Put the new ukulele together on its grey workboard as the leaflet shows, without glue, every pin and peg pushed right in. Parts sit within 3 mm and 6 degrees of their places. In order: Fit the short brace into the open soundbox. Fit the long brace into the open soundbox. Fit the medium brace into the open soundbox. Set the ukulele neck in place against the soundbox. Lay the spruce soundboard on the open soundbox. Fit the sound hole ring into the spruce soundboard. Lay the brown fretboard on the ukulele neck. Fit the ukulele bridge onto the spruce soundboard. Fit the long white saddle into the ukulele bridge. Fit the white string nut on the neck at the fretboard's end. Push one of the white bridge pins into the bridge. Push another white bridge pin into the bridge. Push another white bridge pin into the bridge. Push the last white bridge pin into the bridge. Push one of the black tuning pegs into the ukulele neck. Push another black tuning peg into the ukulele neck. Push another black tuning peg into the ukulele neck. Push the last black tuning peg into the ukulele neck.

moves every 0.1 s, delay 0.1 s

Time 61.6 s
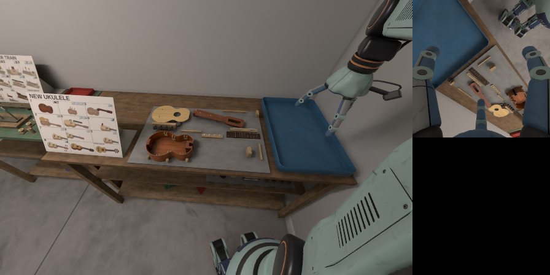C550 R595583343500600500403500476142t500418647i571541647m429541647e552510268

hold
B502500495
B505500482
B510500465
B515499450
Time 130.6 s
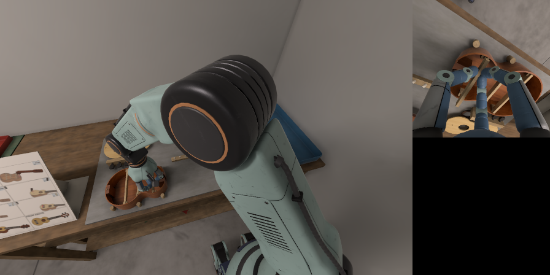C550 R445647313502599490403500474004t500486646i507504644m494504645e504529285

R500507500499499500500
R501507500
R500507500
R500507500
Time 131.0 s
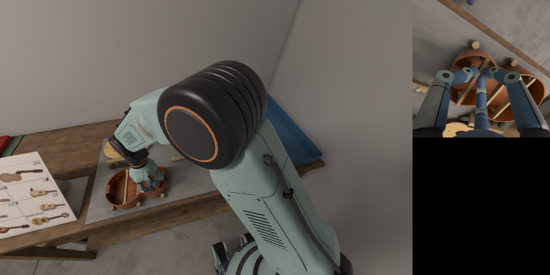C550 R445651312503599488404499473005t500485646i507504644m494504645e502532286

R500507500i499494499m504491496
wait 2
Rt500509496i499496499m503495497
Rt500503499i500498499m501498499
Rt500499500i501500500m499500500
Rt500497500i503501500m497501500
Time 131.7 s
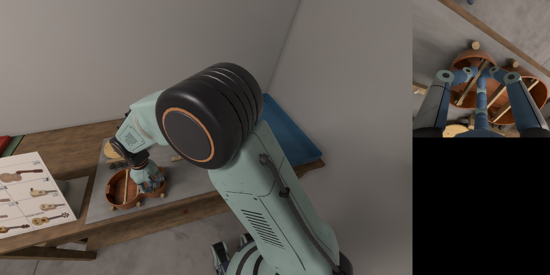C550 R445652312503599488404499473005t500485646i508505645m494505645e501533287

Rt500497500i503501500
hold
Rt500499500
R500500500
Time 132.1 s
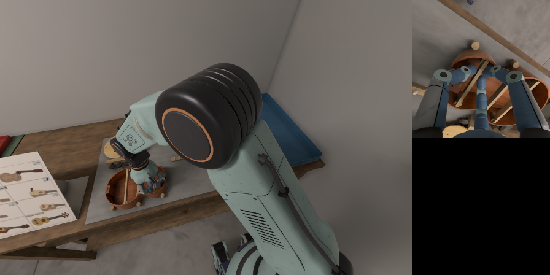C550 R445652312503599488404499473011t500482646i510506645m491505645e501533287

hold
R500496500
R500492500
R500491500
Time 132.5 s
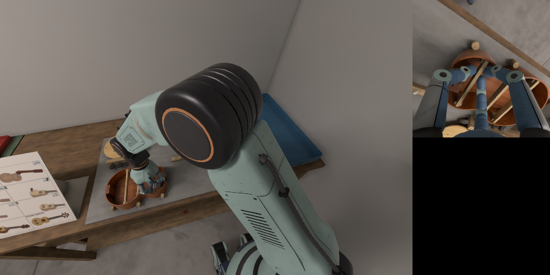C550 R445651312503599488404499473012t500481646i511506645m491505645e502532286

R500492500t500501500i502501501m496502501
R500495500t500502500i503502501m495503501
Rt500501500i503502501
Ri503502501m497502501
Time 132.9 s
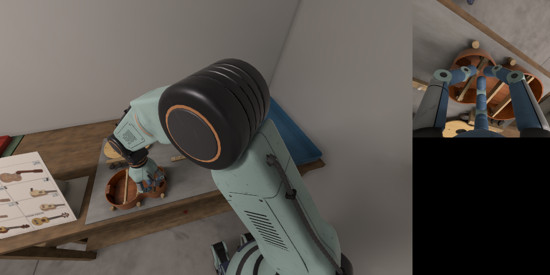C550 R445648312503599488404499473014t500482646i512507645m488507646e503531286

hold
R500499500t500494501i507504501m493504501
R501493502500499500500t500482500i516509500m484509500
R503487507501496501500t500478500i521512500m479512500
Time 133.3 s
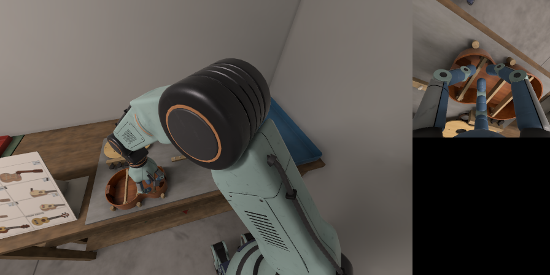C550 R445648312503599488404499473025t500479647i518510646m483510647e503531286

R507489521504489502500t500483500
R511496535506481503500t500491500
R515502546508475504500
R517504552509472503500
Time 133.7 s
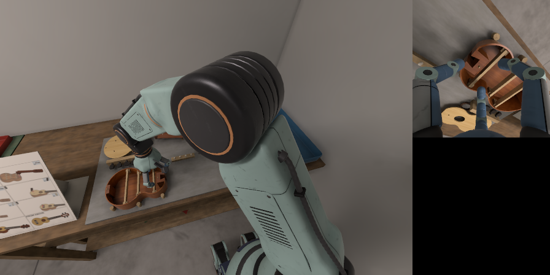C550 R450645327500600497415498448068t500458647i536521646m464521647e507529288

R517505554510470502500
R518505554511470502500
R518505554511470501500
R518505555512470499500
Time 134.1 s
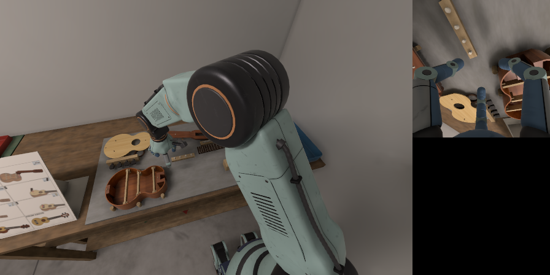C550 R458647351496599510447506416068t500458647i537521646m464521647e511532295

R517505554512471498500
R517505553512471498500
R516504548511474497500
R513504541510478497500
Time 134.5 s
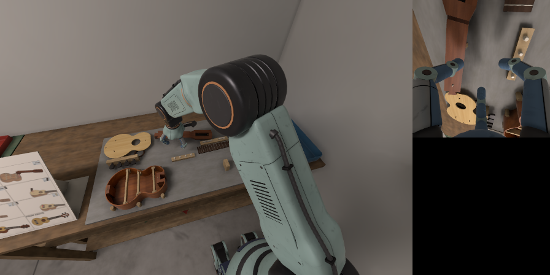C550 R464649371492597522482520404068t500458647i537521646m464521647e513535301

R509503529508485498500
R506502519505490498500
R503500509503495499500
hold
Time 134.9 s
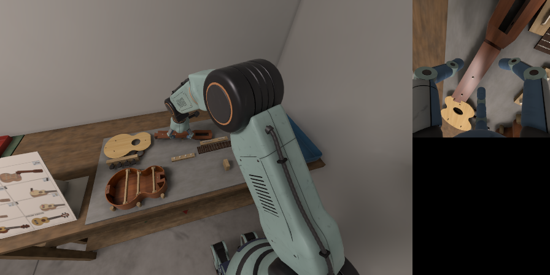C550 R468650383490595529504529404068t500458647i537521646m464521647e515539306

R500500500
hold
R500502500
R499509500
R499516501499500499500
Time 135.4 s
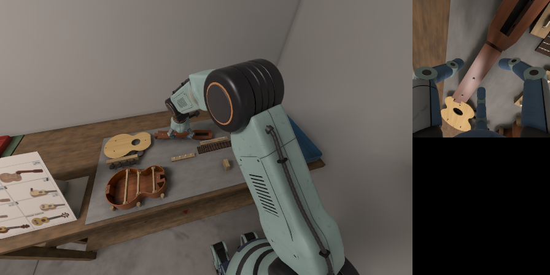C550 R468650383490595529504530405068t500458647i537521646m464521647e514540307

R499517501
R499513500
R500507499
hold
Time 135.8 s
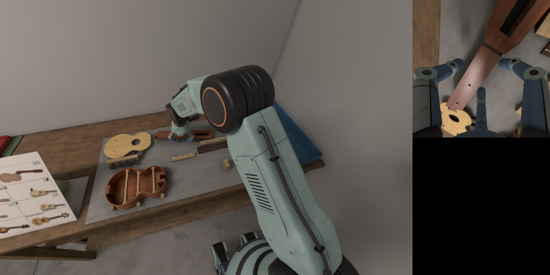C550 R468657383491596528504529404068t500458647i537521646m464521647e513543308

hold
hold
Rt500512500i490494500m510494500
hold
Rt500513500i490494500m511494500
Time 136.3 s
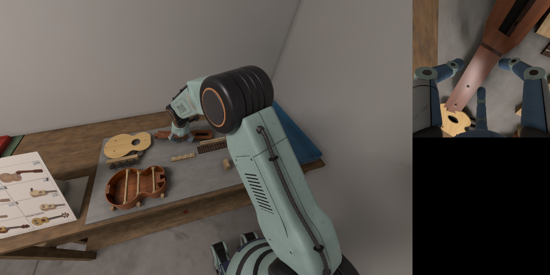C550 R468657383491595528504529404064t500461647i535520646m465520647e513543309

Rt500499499i490494500m511493499
Rt500505498i498498499m503496498
Rt500510496i495496497m504494497
Rt500516495i494494496m505493496
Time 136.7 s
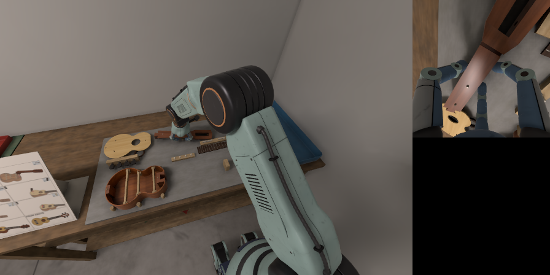C550 R468657383491595528504529404046t500465647i525515646m476516646e513543309

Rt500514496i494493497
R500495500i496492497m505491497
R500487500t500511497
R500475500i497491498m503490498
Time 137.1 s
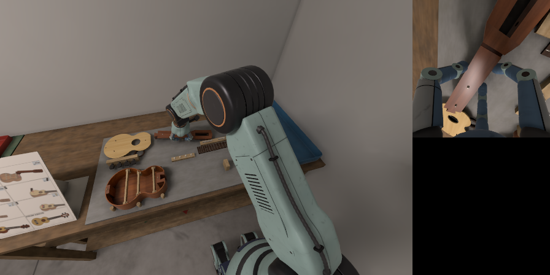C550 R468656383491595528504529404044t500467647i523516645m477516645e513542308

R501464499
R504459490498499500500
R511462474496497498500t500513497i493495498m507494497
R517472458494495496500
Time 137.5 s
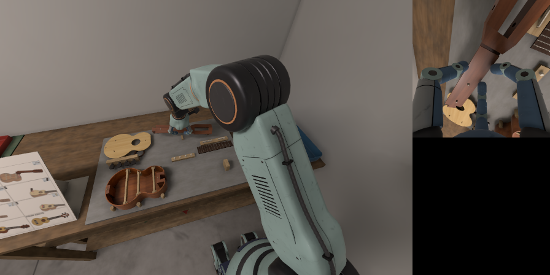C550 R469640380491596527505527404041t500467647i522514645m478514645e518532300

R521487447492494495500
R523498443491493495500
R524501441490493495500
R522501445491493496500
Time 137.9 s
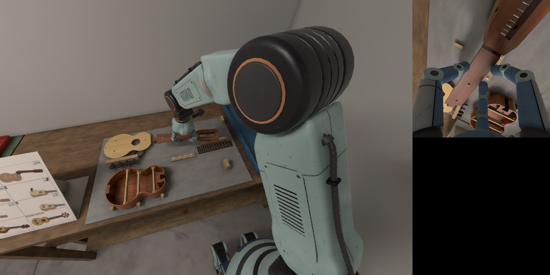C550 R478635357495599515516516403035t500471646i519517645m482513644e525521288

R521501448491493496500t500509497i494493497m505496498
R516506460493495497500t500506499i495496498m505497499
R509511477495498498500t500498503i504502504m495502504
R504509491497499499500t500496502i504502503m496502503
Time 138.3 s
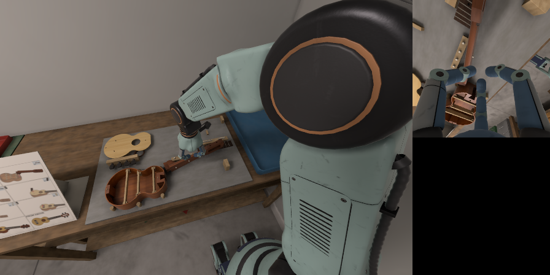C550 R485636339498600506524506403016t500483643i513508642m487507642e529517282

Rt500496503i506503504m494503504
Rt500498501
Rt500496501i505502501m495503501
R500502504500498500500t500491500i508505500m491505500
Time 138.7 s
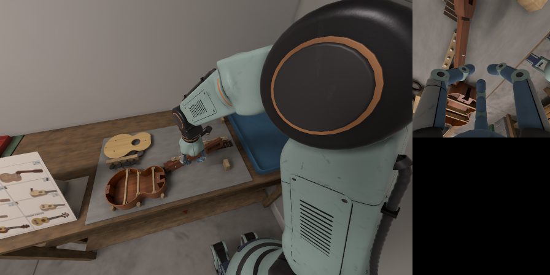C550 R486638336499600504525504403028t500478646i519511647m481510646e529517282

R501506510501496499500i507504500
R503511518502493499500m495503500
R503515525502490498500
R504517528502489498500
